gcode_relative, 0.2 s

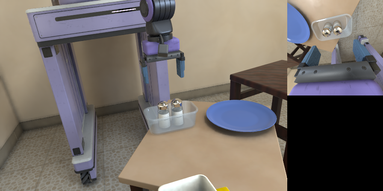R 737 150 171, 0 0 -100, -1 -100 0, 94. Camera 1329 3 377, -91 13 -40, 19 98 -12

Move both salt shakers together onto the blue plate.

G91 G1 X8.1 Y3.2 Z-26.7
